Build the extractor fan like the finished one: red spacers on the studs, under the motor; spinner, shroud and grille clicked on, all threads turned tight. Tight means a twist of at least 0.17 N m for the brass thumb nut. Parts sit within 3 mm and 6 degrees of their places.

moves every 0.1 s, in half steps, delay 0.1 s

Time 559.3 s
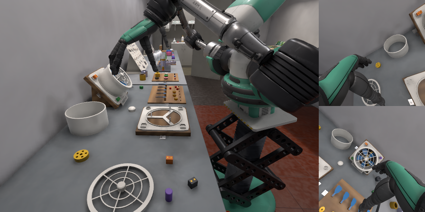C526 R492519478500600500401500489096t515488623i521606624m504606625r487607622l472604602e553516544 L479525371499600500599500511096t515512623i521394624m504394625r487393622l472396602e552518317

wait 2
Li501500500r500511501l500502501
Li502500500m501500500r500542494l502524507
Li502500500m502500500r502563467l506554496
Lr503550448l507561468
Lr502523457l505538455
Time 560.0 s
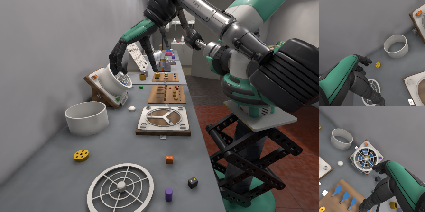C526 R492519478500600500401500489096t515488623i521606624m504606625r487607622l472604602e553516544 L479525371500600500599500511096t515512623i523395624m505394625r488438613l474424609e552518317

Ll501510466
Ll500499484
Li501502501r500499495
L502498494500502500500t500497501i500503501m500501500l501500496
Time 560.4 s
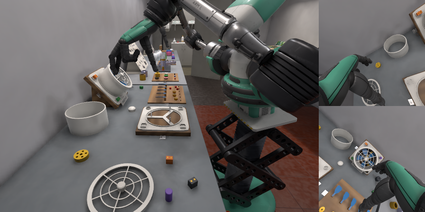C526 R492519478500600500401500489096t515488623i521606624m504606625r487607622l472604602e553516544 L479525371499600500599500511096t515512623i523394624m506394625r490461570l478461563e552518317

L506494485500506500500t500490503i500508502m500505501r500500496
L511504474500512500500t500495501i500503500m500505500r500500499
L516522466500516500500t500492502i500504501m500505500
L517536457500518500500t500481502i500509501m500510500r500499498l500500498
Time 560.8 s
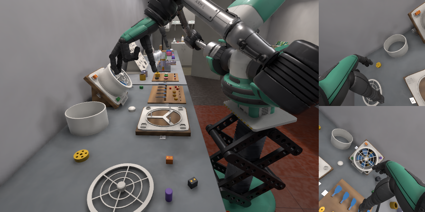C526 R492519478500600500401500489096t515488623i521606624m504606625r487607622l472604602e553516544 L480525368499600500600501507091t515505625i523401626m506398626r490460566l479461559e554519315

L518540456500520500500t500499500i500503500m500503500r500499500l500500501
L517542457501520498500t500503498i500501499m500504500r500500501l500500501
L519542458501520498500t500507498i500499499
L519540458500520500500t500501499i500502500m500504500
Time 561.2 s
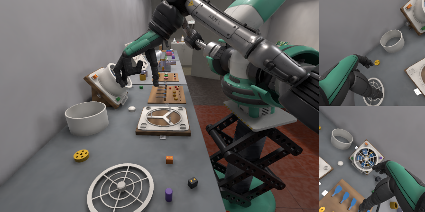C526 R492519478500600500401500489096t515488623i521606624m504606625r487607622l472604602e553516544 L483533360500600500600500493080t515500626i523405626m506404626r490459566l479461560e563525307

L518540456502520501500t500497500i500503500m500504500
L518540456502520501500t500496500i500503500m500505500
L517540457500520500500t500496500i500503500m500505500
L517540457500518500500t500497500i500503500m501505500
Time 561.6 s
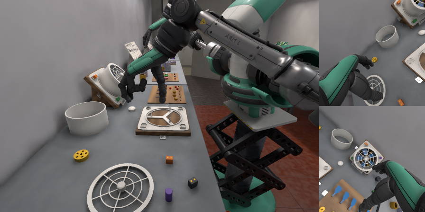C526 R492519478500600500401500489096t515488623i521606624m504606625r487607622l472604602e553516544 L487542351499600500598501479075t515499625i523408626m506409626r490460566l479461560e574530302

L517540457501518498500t500496500i500504500m501505500
L518542456501520498500t500492500i500508500m500505500
L518540456500520500500t500496500i500503500m500505500
L518540456500520500500t500493500i500503500m500505500
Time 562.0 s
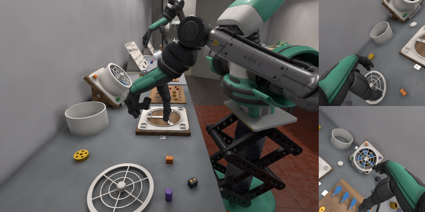C526 R492519478500600500401500489096t515488623i521606624m504606625r487607622l472604602e553516544 L491550342500600500594500465064t515493625i523414626m507415626r490460566l479461560e584533299

L517540457500520500500t500497500i500504500m500505500
L517542457500520500500t500492500i500509500m500505500
L517540457500518500500t500496500i500504500m500505500
L517540457500518500500t500492500i500505500m500506500
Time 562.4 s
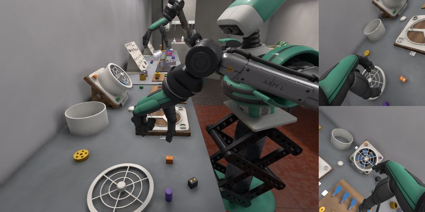C526 R492519478500600500401500489096t515488623i521606624m504606625r487607622l472604602e553516544 L494559333500600500588500452052t515487625i523420626m506421626r490460566l479461560e592534298

L517540457500520500500t500496500i500506500m500505500
L517540457500520500500t500496500m500506500
L518540456500520500500t500496500i500507500
L517542459500518500500t499495500i500506500m500505500
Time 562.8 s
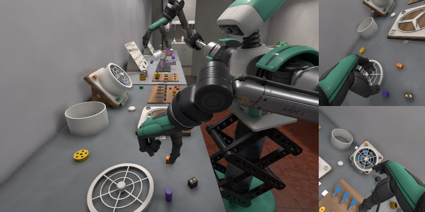C526 R492519478500600500401500489096t515488623i521606624m504606625r487607622l472604602e553516544 L498567324500600500580500440038t516481625i523427626m506428626r490460566l479461560e597534298

L515544463500516500500t499495500
L512546475500512500500t500495499i500504499m500503499r500500499
L505544487t501484496i499508498m500508497r500500497l500500498
L502532496t500498500i501500500m500500499r500500499l501500500
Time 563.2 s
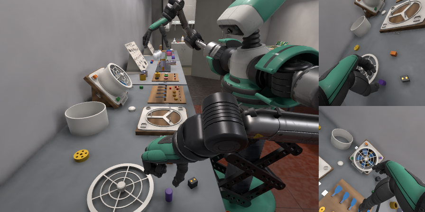C526 R492519478500600500401500489096t515488623i521606624m504606625r487607622l472604602e553516544 L501576316500600500573501431027t515475625i523433626m506433625r490460566l479461560e600534298

L500514500m500498501r500500501
Li501496501l500500501
hold
hold
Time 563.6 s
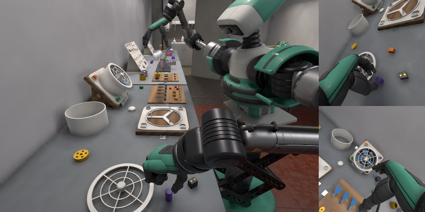C526 R492519478500600500401500489096t515488623i521606624m504606625r487607622l472604602e553516544 L501580316500600500572500431024t515473625i524433626m506433625r490460566l479461560e600535298

L501510498
L501528498498500499500
L501538498
L500538500t500498500i500501500m500501500
L501528498t500494500i500506500m500505500
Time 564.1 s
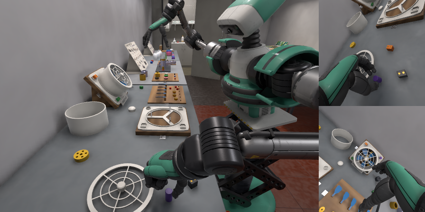C526 R492519478500600500401500489096t515488623i521606624m504606625r487607622l472604602e553516544 L501585316500600499572500431024t515473625i524433626m506433625r490460566l478461560e600535298

L500514500t500494500
L500502500t500494500i500506500m500505500
Lt500497499i499502499m500502499
Lt501490497i499506498m500504498r500500498l501500498
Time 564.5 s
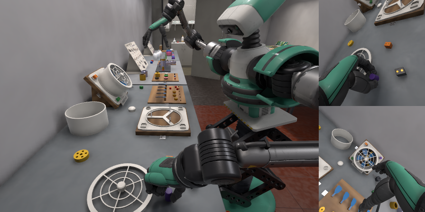C526 R492519478500600500401500489096t515488623i521606624m504606625r487607622l472604602e553516544 L501589315500600499572500431014t515467625i524439626m506438625r490460566l478461560e600535298

Lt502484494i498508497m499507497r500500497
Lr500500497l501500497
Lt502485495i498509497r500500497
L500494500r500500497l501500497
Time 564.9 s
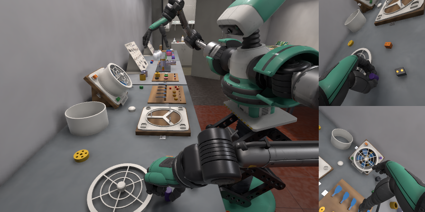C526 R492519478500600500401500489096t515488623i521606624m504606625r487607622l472604602e553516544 L501589315500600499572500431010t515464624i524439625m506440625r490460564l479461558e600535298

L500484500r500500497
L500476500r500500497l500500498
L500472500r500499497l500500498
L500470500
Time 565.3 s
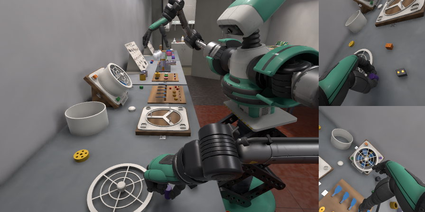C526 R492519478500600500401500489096t515488623i521606624m504606625r487607622l472604602e553516544 L501586315500600499572500431010t514465624i523439625m506440625r490460560l479461555e600535298

L500470500r500499498l500499498
L500476500
L500488500501500498500
Lr499499499l500499499
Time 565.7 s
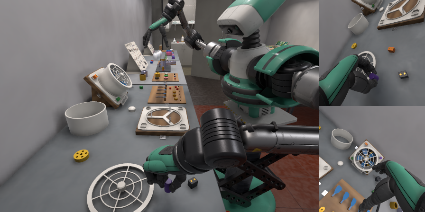C526 R492519478500600500401500489096t515488623i521606624m504606625r487607622l472604602e553516544 L501580315500600499572500431010t514465624i523439625m506440625r490459558l479460552e600535298

hold
hold
L497492512r500499499l500499499
L496480531
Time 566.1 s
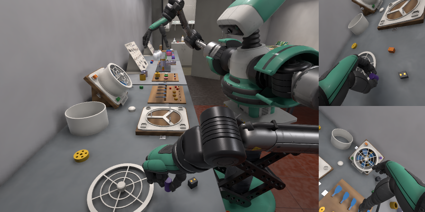C526 R492519478500600500401500489096t515488623i521606624m504606625r487607622l472604602e553516544 L501580315501600500572499431010t514465624i523439625m506440625r490458557l478459551e600535298

L491478559
L486486587502500501500
L483494603
L481496609
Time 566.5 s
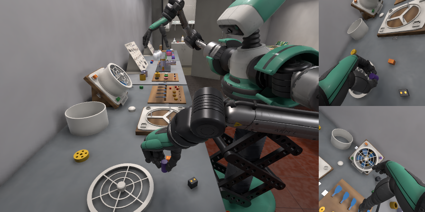C526 R492519478500600500401500489096t515488623i521606624m504606625r487607622l472604602e553516544 L499577329500600500573500431010t514465624i523439625m505440625r490458556l478458551e597535298

L480494611502500501500e456506501
L482494612e448500505
L482494612
L482496612502500501500
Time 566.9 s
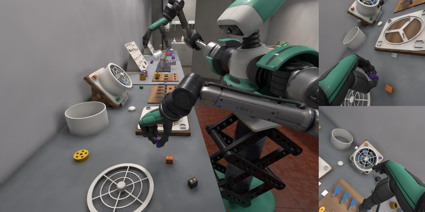C526 R492519478500600500401500489096t515488623i521606624m504606625r487607622l472604602e553516543 L495575352500600501573500431010t514465624i523439625m505440625r490458556l478458551e588536298

L480496611
L481494609
L482494612502500501500t501486495r500499500
L482494612
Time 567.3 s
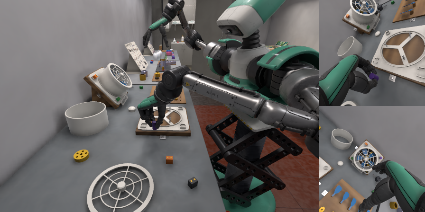C526 R492519478500600500401500489096t515488623i521606624m504606625r487607622l472604602e553516543 L491575375500600502573501431010t514465624i523439625m505440625r490457556l478458551e573538302

L481496609502500501500
L481496609e422498548
L482496612t502484494i499511496m500507496e420494558
L482494612502500501500m500507497e424494564
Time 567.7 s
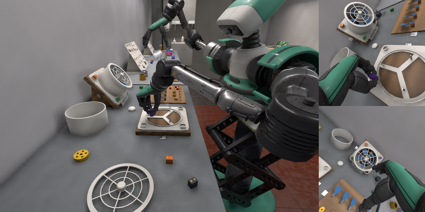C526 R492519478500600500401500489096t515488623i521606624m504606625r487607622l472604602e553516543 L487574399500600503573502431010t514464624i523439625m505440625r490457556l478458551e556539311

L481496609t502483494m500508497e429498568
L481496609503500503500e433496574
L485504595
L487512573
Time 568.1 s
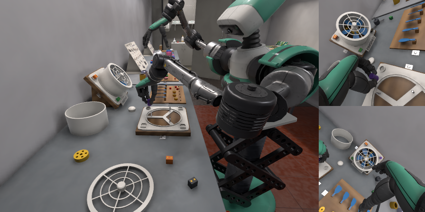C526 R492519478500600500401500489096t515488623i521606624m504606625r487607622l472604602e553516544 L484573422500600504572503431009t514464624i525440625m506441625r490457556l478458551e541537326

L493522543
L499528519
L499522502t501489497i498507498m500505498
L499512497
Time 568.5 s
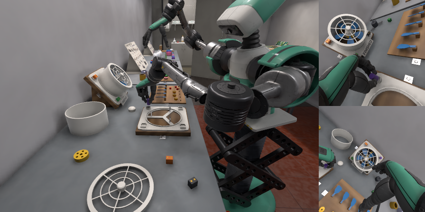C526 R492519478500600500401500489096t515488623i521606624m504606625r487607622l472604602e553516543 L482578430499600504573503431009t514464624i525440625m506441625r490457556l478458551e535539334

hold
hold
Lt502490497m500504498
L498504499t502491497i499506498
L496508500m500503498
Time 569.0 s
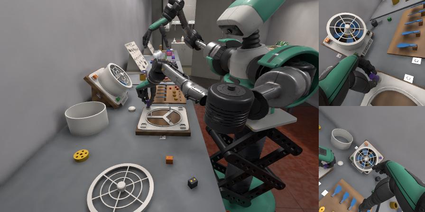C526 R492519478500600500401500489096t515488623i521606624m504606625r487607622l472604602e553516543 L482578430499600504572504431010t514465624i524440625m506441625r490457556l478458551e535540333

Lt501492497m500503499
Lt501490497
Lt501488497i498507498m500504499
Lt502487496m500505498
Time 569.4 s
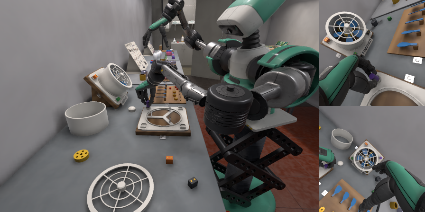C526 R492519478500600500401500489096t515488623i521606624m504606625r487607622l472604602e553516543 L481580430499600504572504431010t514465624i524440625m506440625r490457556l478458551e535541334

L501500498t502487496i498509497m500506497
L501506498t502488496i498509497
L501512498t502489497i498508497m500505498
L500516500t502490497
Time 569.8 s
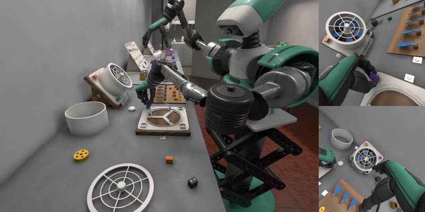C526 R492519478500600500401500489096t515488623i521606624m504606625r487607622l472604602e553516543 L482580429499600504572504431010t514465624i524440625m506440624r490457556l478458551e535541333

L500514500m500504499
L500510500t502489497
hold
hold
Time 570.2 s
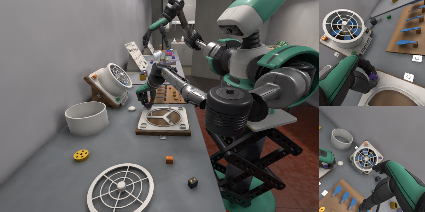C526 R492519478500600500401500489096t515488623i521606624m504606625r487607622l472604602e553516543 L482582429499600504572504431010t514465624i523440625m506441625r490457556l478458551e535542333

Lt501494498i500504499m500502499
Lt500501500i500501500m500501500
Li500499500m500499500
Lt500502500i499498500m500498500
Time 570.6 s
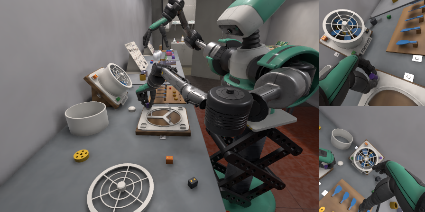C526 R492519478500600500401500489096t515488623i521606624m504606625r487607622l472604602e553516543 L482583429499600504572504431011t514466624i524440626m506440625r490457556l478458551e535542333

Lt500502500i499498500m500497500
Lt500503500i500497500m500497500
Lt500504500i500496499m500495500
Li500497500m500495501
Li500499500m500496500
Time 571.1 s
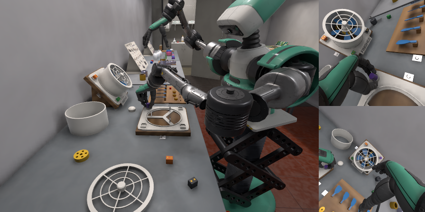C526 R492519478500600500401500489096t515488623i521606624m504606625r487607622l472604602e553516543 L482583429499600504573504431019t514470624i523436625m506437625r490457556l478458551e535542333

L500500500t501501500m500499500r500500503l500501501
Lm500501500r500502506l501502505
Lr500501504l500501504
Lr500502505l501501506
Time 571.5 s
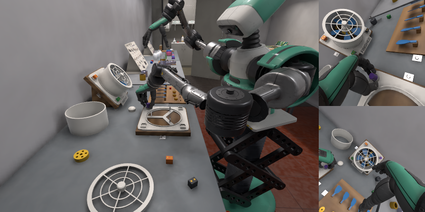C526 R492519478500600500401500489096t515488623i521606624m504606625r487607622l472604602e553516543 L482583429499600504572504431023t514472624i523434625m506434625r490457559l478459552e535542333

Lr500501504
Lr500502503l501501504
Lr500500502
Lr500500502
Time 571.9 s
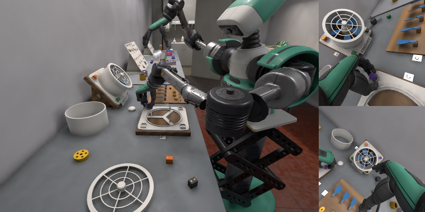C526 R492519478500600500401500489096t515488623i521606624m504606625r487607622l472604602e553516543 L482583429499600504572504431022t515472624i523435625m506434625r490460565l479461559e535542333

hold
hold
L500476500
L502454494500502500500
L508450469500510500500e515476474
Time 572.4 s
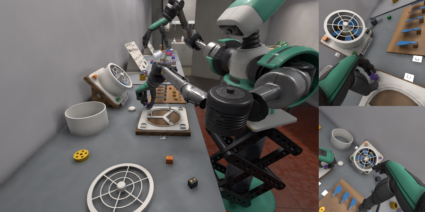C526 R492519478500600500401500489096t515488623i521606624m504606625r487607622l472604602e553516543 L481580429499600504572504431022t515472624i523435625m506434625r490460566l479461559e535542333

L517462438500520500500t500501500i500499500m501499500e533482451
L524478410498526499500
L527494398498530499500
L528504395499532497500
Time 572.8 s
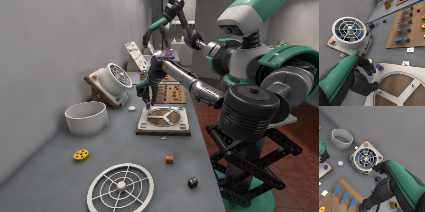C526 R492519478500600500401500489096t515488623i521606624m504606625r487607622l472604602e553516543 L485573416499600503562503421024t515472624i523434625m507434625r490460566l479461559e541538325

L528504395499534497500
L529504393498534499500
L527504392498534499500e564502455
L527504392498534499500e561498462
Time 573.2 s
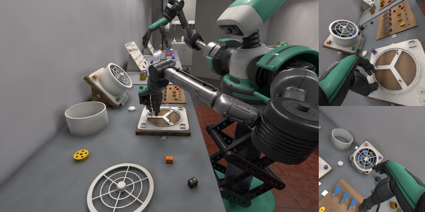C526 R492519478500600500401500489096t515488623i521606624m504606625r487607622l472604602e553516543 L491574394500600503542502409024t515473624i523434625m507433625r490460566l479461559e555541312

L527504392498534499500t500501500e556498469
L529506393498534499500e552498474
L528506395498532499500
L528504395498532499500
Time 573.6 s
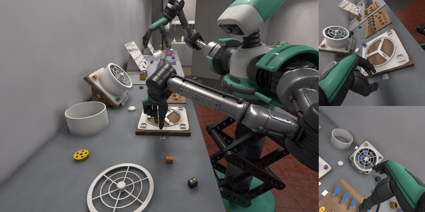C526 R492519478500600500401500489096t515488623i521606624m504606625r487607622l472604602e553516544 L497575372500600502519502402025t514473624i523434625m507433625r490460566l479461559e567541305

L528506395498532499500i500499500m500499500
L525510402498530499500
L521518418498526499500
L512528451498516499500
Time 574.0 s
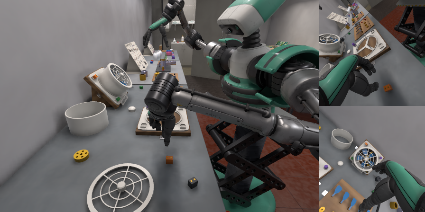C526 R492519478500600500401500489096t515488623i521606624m504606625r487607622l472604602e553516544 L502576351499600501498501400026t514473624i523433625m507433625r490460566l479461559e575540302

L506536481
L502526496
L500510500498500499500
hold
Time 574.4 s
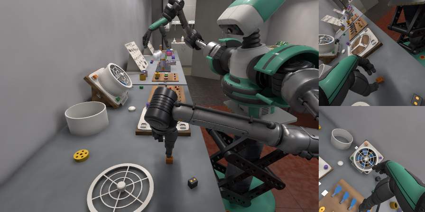C526 R492519478500600500401500489096t515488623i521606624m504606625r487607622l472604602e553516544 L503582347500600500493500400026t514473624i523433625m507433625r490460566l479461559e577541301

hold
L501516498
L501530498
L503538499
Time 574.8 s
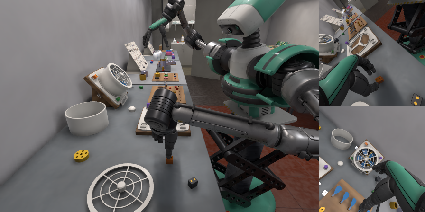C526 R492519478500600500401500489096t515488623i521606624m504606625r487607622l472604602e553516544 L503584346500600500493500400026t514473624i523433625m507433625r490460566l479461559e577542301

L500532500t501497500i500503500m500503500
L500520500t501495500i500505500m500505500
L500508500
Lt500496500i500505500m500505500
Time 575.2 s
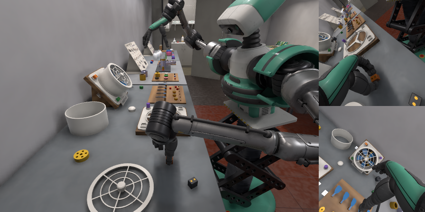C526 R492519478500600500401500489096t515488623i521606624m504606625r487607622l472604602e553516544 L503589346500600500493500400019t515470624i523436625m507436625r490460566l479461559e577543301

Lt500497500i500504500
Lt500497499i500502499m499502499
Lt501487496i499506498m499506498r500500498l500500498
Lt502477491i498510496m499510495r500500497
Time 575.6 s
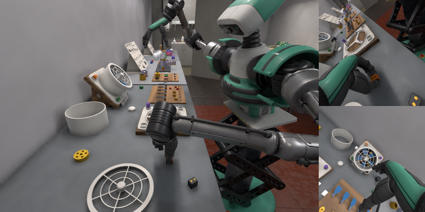C526 R492519478500600500401500489096t515488623i521606624m504606625r487607622l472604602e553516544 L503589346500600500493500400013t515468624i523439625m506439625r490460566l479461559e578543301

L500498500t503474489i498512495m499512494l501500497
L500490500i498514495m499512494r500500497
L500480500r500500497l501499497
L500474500t502476490r500500497
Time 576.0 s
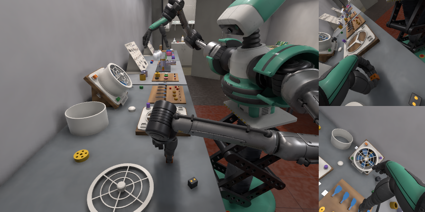C526 R492519478500600500401500489096t515488623i521606624m504606625r487607622l472604602e553516544 L503588346500600500493500400010t515465623i523440625m505440624r490460562l479461556e578543301

L502470501r500500497l500500498
L500468500t502477491r500500497l500500498e501486498
L500470500t502478491i499513495m500511495l500500498
L500482500t502479492i499512496r500499498l500499498
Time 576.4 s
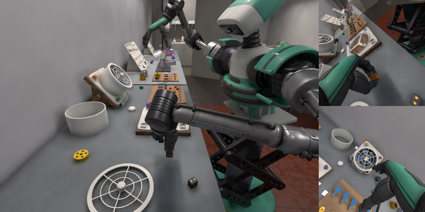C526 R492519478500600500401500489096t515488623i521606624m504606625r487607622l472604602e553516544 L503582346500600500493500400010t515465623i523440625m505440624r490460559l479460553e577541301

Lt502480493i498511496m500510496
Lt502481493r499499498l500499499
Lt501482493i498510496m500509496r499499499l500499499
L499496502t501483494i499510497
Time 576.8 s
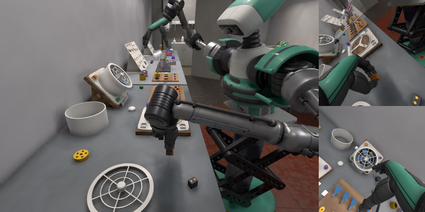C526 R492519478500600500401500489096t515488623i521606624m504606625r487607622l472604602e553516544 L503581346500600500493500400011t515466624i523440625m506440625r490459557l478459552e577541301

L494486510500490500500i499509497m500508496r500498499
L486476523500476500500t501481493i499510496m500509496
L480480539502458501500
L472488553502444501500
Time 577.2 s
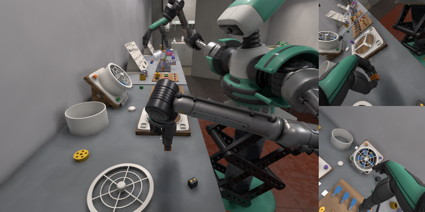C526 R492519478500600500401500489096t515488623i521606624m504606625r487607622l472604602e553516544 L501577350500600500504500400011t515466624i524441625m506440625r490457556l478459551e577540301

L469494561502438501500
L469494561502436501500
L469494561501436503500t502480493m499510496
L469494561501436503500
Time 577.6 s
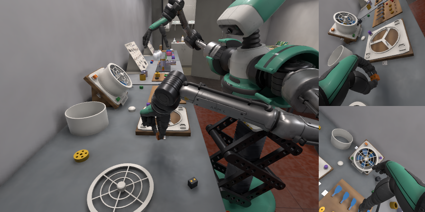C526 R492519478500600500401500489096t515488623i521606624m504606625r487607622l472604602e553516544 L495576362500600501546501411011t515466624i524441625m507440625r490457556l478459551e577540301

L468494562501436503500
L466494562501436503500e462494513
L466496562500436504500
L469494561500436504500
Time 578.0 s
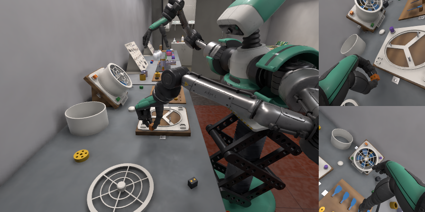C526 R492519478500600500401500489096t515488623i521606624m504606625r487607622l472604602e553516544 L488575374498600501581502441011t515466624i524441625m506440625r490457556l478459551e572539303

L469496561501436503500t502481493i498509497m499509496
L468496558499438502500
L473504550498448504500
L480516537499462502500
